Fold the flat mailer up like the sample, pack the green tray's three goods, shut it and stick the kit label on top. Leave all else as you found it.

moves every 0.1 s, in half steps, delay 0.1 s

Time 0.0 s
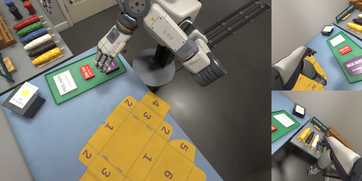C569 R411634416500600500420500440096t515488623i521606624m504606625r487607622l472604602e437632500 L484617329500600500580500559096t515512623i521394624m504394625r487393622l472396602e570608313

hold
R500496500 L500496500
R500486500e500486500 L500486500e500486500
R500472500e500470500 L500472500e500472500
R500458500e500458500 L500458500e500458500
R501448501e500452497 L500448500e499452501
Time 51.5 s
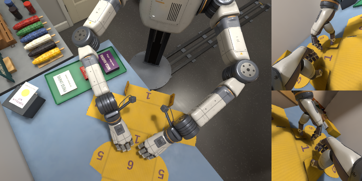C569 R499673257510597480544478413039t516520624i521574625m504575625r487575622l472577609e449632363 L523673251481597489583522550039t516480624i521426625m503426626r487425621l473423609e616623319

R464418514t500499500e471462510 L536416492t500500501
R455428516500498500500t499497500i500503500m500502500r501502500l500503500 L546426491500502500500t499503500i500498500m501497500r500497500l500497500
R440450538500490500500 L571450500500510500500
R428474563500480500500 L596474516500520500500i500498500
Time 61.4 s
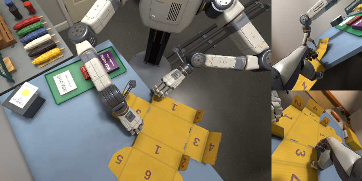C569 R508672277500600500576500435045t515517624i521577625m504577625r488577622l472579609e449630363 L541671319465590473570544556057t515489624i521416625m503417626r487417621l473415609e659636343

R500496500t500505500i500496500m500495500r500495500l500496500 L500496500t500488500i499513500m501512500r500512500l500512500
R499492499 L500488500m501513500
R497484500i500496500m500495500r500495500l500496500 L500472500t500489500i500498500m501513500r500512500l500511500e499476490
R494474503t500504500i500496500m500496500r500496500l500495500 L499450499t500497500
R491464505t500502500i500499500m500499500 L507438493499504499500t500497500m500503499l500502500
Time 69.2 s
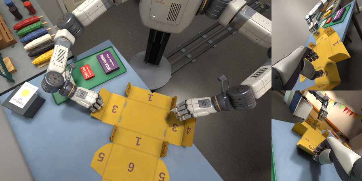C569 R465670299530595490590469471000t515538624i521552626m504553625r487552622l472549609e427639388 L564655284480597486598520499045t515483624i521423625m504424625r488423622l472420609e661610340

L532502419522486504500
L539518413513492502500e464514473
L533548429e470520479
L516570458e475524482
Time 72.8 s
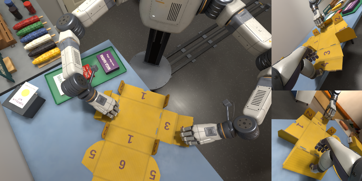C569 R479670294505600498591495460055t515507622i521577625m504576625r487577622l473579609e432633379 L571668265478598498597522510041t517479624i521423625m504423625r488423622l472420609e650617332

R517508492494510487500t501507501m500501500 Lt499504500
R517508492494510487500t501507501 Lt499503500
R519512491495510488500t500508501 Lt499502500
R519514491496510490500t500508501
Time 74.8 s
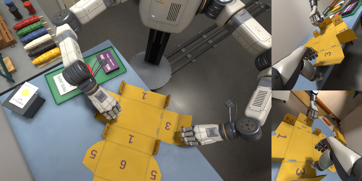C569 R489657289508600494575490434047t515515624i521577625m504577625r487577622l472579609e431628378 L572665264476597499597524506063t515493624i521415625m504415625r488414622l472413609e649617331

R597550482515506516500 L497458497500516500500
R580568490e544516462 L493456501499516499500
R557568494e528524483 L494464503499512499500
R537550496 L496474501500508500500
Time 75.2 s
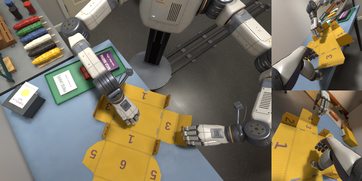C569 R505669287500600501573500432045t515517624i521577625m504577625r487577622l472579609e441630369 L571657264477597501597523496063t515492624i521415625m504415625r488414622l472412609e646614329

R523528498 L497488500
R510512499
L500500500500502500500
hold
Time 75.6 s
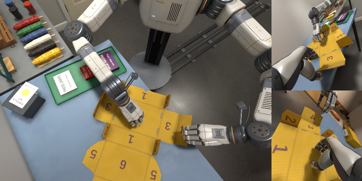C569 R508672286500600500573500432045t515517624i521577625m504577625r487577622l472579609e443632368 L571655264477597502597524495063t515492624i521415625m504415625r488414622l472412609e645613329

L500500500500500500500
Lt500495500i500505500m500505500r500505500l500504500
L503504500501502504500
L507508502501508507500t500495500m500505500r500505500l500504500
L511518503502514514500t500495500i500505500m500505500r500505500l500504500
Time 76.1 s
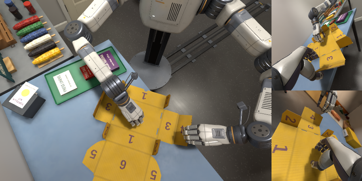C569 R508672286500600500573500432045t515517624i521577625m504577625r487577622l472579609e443632368 L571655264476597502597524494056t515489624i521418625m504418625r488418622l473416610e645614329

L515524502502518520500t500496500i500505500m500505500r500505500l500504500
L518528502505522523500t500496500i500505500m500505500r500505500l500504500
L514534503504522526500t500496500i500505500m500505500r500505500l500504500e471554492
L498550507506516527500t500496500i500505500m500505500r500505500l500504500e468570494
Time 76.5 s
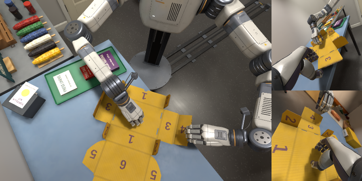C569 R508672286500600500573500432045t515517624i521577625m504577625r487577622l472579609e443632368 L574659265464593507592536483046t515484624i521424625m504424625r488423622l473420609e643620328

L484564509506508527500t500496500i500505500m500505500r500505500l500504500e469578499
L480554508506504522500t500496500i500505500m500505500r500505500l500504500e471566504
L484536506504500513500t500496500i500505500m500505500r500505500l500504500e482544501
L491518502503500506500t500496500i500505500m500505500r500505500l500504500e490520504
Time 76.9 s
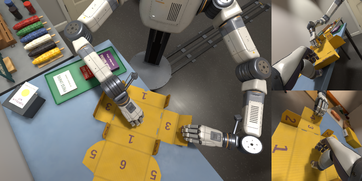C569 R508672286500600500573500432045t515517624i521577625m504577625r487577622l472579609e443632368 L571670266448584514581554478034t515479624i521430626m504431625r488430622l473426609e636635328

Lt500496500i500506500m500505500r500505500l500504500e494506500
Lt500496500i500506500m500505500r500505500l500504500
Lt500495500i500506500m500505500r500505500l500505500
Lt500495500i500506500m500505500r500505500l500505500
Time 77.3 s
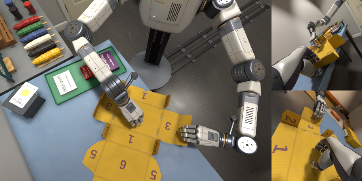C569 R508672286500600500573500432045t515517624i521577625m504577625r487577622l472579609e443632368 L570672267447584514581555478024t515475624i521436626m504436625r488435622l473430609e635636328

Lt500495500i500506500m500505500r500505500l500505500
Lt499495500i500506500m500505500r500505500l500506500
Lt499495500i500506500m500505500r500505500l500506500
Lt500495500i500506500m500505500r500505500l500506500
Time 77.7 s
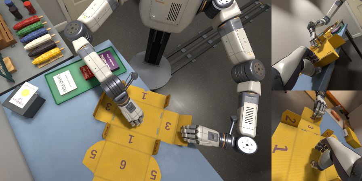C569 R508672286500600500573500432045t515517624i521577625m504577625r487577622l472579609e443632368 L570672267447584514581555478012t515469624i521443626m504442625r488441622l473436609e635636328

Lt500495500m500505500r500505500l500506500
Lt500495500i500503499m500505500r500505500l500506500
Lt500495500l500505500
R501504501 Lt500496498i500505498m500501499r500506500l500507500
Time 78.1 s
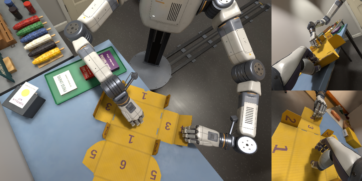C569 R508672286500600500574500432045t515517624i521577625m504577625r487577622l472579609e443632368 L570672267447584514581555478001t515464625i521448626m504448626r488447622l473444610e635636328

R503510503 L501500501t501489496i500508498m501502498r500502499
R503518506500498500500 L506500500t502482493i499511496m501504497r500503498
R504524507 L511500501t502480492r501504498
R504528507 L520500501r501503499l500502499
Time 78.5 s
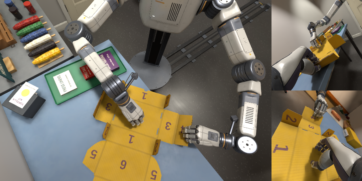C569 R509674287500600500574500433045t515517624i521577625m504577625r487577622l472579609e442633369 L571672267447584514581555478000t515464624i521451625m504449624r487449622l472450610e636636328

R503528506 L524500500t502481493i499510496
R501524504 L523500501
R501522501 L517500501
R500518500 L508500500
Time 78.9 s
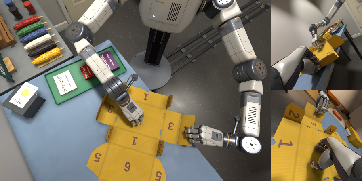C569 R509679288500600500574500433045t515517624i521577625m504577625r487577622l472579609e442635369 L575672267447584514581555478000t515463624i521450625m504449624r488450622l472451609e637636328

R500518500
R499520499
R499522499
Rt501501501
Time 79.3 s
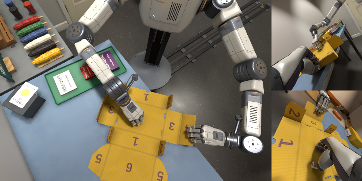C569 R509680288501600500574499433046t515516624i521576625m504577625r487577622l472579609e443636369 L576671267447584514581555478000t515463624i521450626m504449624r488450622l472451609e638636329

hold
Rt501502501i499501500
hold
R497522500500500500500i499502500
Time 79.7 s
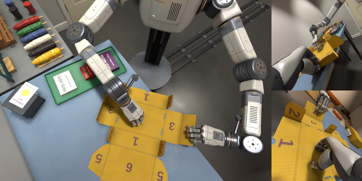C569 R510680288500600500574500433046t515516624i521576625m504577625r487577622l472579609e443636369 L576671267447584514581555478000t515463624i521450626m504449624r488450622l472451609e638636329

R497524500 L499502499499498496500t504471486i498517492m500506497r500504498l502501500
R497526500i500502501 L496500501496498487500t506464481i498521490m500508497r501505497
R497528500t501502501 L491498502494496478500t506463480i497521489m500508496
L484492504494496473500i497522489
Rt501503500 L479490503493496466500t506463480l500501499
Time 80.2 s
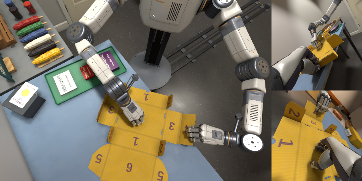C569 R510680288500600500574500433046t515516625i521576625m504577625r487577622l472579609e443636369 L575671268453588511585548478000t515462624i521451625m503450625r488450621l473451609e640635329

L473490503492496461500r500504498
L471492504491496460500
Ri500503500 L470492503491496460500
Rt501504500 L470496503492496461500
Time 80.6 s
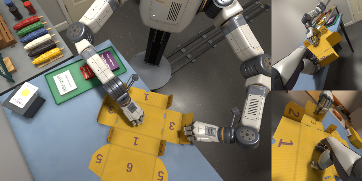C569 R510680288500600500574500433046t515516625i521576626m504577625r487577622l472579609e443636369 L571669269479598505595521478000t515463624i521451625m503450624r488450621l473451609e641627328

L470500503492498461500
L471502504492498464500t506462479i497520490m502507497r501505498
L473502503493498469500t506463481i497519491m501506497
L476504503495498477500t503481493i499509496m501503498r500502499l500501500
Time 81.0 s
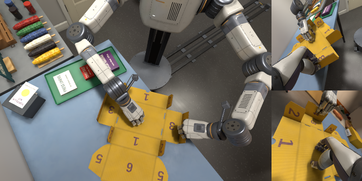C569 R509680288500600500574500433046t515516624i521577625m504577625r487577622l472579609e443636369 L567668270505600499598495479000t515463624i521452625m504450625r487450622l473450609e636621325

L477506502498500486500t500501500i500499500m499500500r500500499l500500499
L480506502t500502500i500497501m499497500r500497500l499498500
L482508501501498501500t500503499i500495501m499495500r500495500l499496500
L483508499502498509500t500508499i500483500m499488500r500489500l500483500
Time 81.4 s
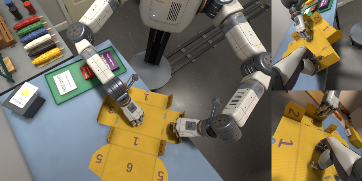C569 R509680288500600500574500433046t515516624i521577625m504577625r487577622l472579609e443636369 L563669271514599497597485479002t514467625i521452625m503449624r487449621l473449609e633620323

Ri499503500 L483506499504496513500t501522499i500471501m500480501r500479501l500477500
Rt500504499 L486506499504496516500t501524499i500474499m501483501r500482500l500480500
L487506498505494517500t501521498i500484499m501485500l500488500
Rt500504500 L487506498505494517500t501512498m501492500r500492500l500492500
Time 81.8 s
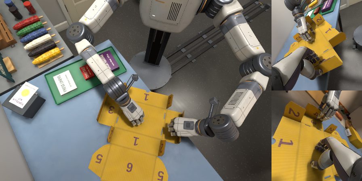C569 R509680288500600500574500433046t515516624i521577625m504577625r487577622l472579609e443636369 L560669272505600499598495481046t515488624i521425626m503430625r487429622l472426609e634623324

L486506497503492519500l500495500e514510506
Rt500503501i500501501 L483506499502492517500t502500500r500496500
Rt501506500i500498500m500499500 L483510499504490516500t501496501
Rt501509499i500496500m500498500 L482510498502490514500t500493501m500499500
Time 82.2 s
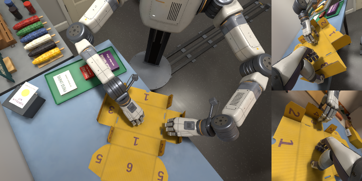C569 R510680288500600500574500433046t515516624i521577625m504577625r487577622l472579609e443636369 L556670272494600501599506486058t516497622i521423625m504424625r487423622l472421609e637625325

R497528500 L480512499502490514500t499492501
Rt500507499i500497500 L477514499502490511500t499492501
Rt500506500 L477518499502490511500t499492500
Rt500505500i500498500m500501500 L477520499501490510500t499492500
